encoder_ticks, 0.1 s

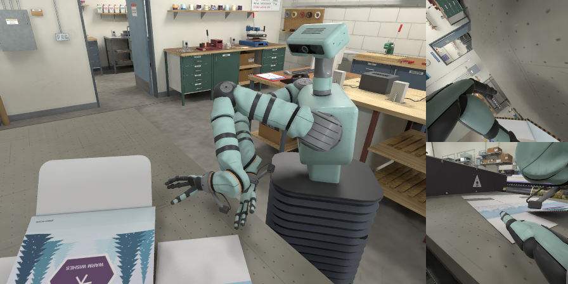R joints 91 -8 -90 79 -133 20 -102, 216 350 30, -54 43 -72, 52 85 12, 24, tips 47 87 62, 22 119 83, 3 129 85. L joints 118 9 147 131 111 128 -87, 482 387 114, 83 48 -30, -47 88 9, 81, tips 13 10 103, 18 -89 104, 3 -89 105. Torso joints 253. Camera 220 1012 616, 19 -88 -44, -98 -21 1
3084,1955,1024,2950,537,2276,889,24,47,87,62,22,119,83,3,129,85,3387,2152,3716,3541,3313,3509,1064,81,13,10,103,18,-89,104,3,-89,105,253

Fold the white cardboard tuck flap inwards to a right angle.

3035,1954,1060,2952,551,2321,792,25,47,87,62,22,121,81,3,129,85,3387,2152,3716,3541,3313,3509,1064,81,13,10,103,18,-89,104,3,-89,105,253
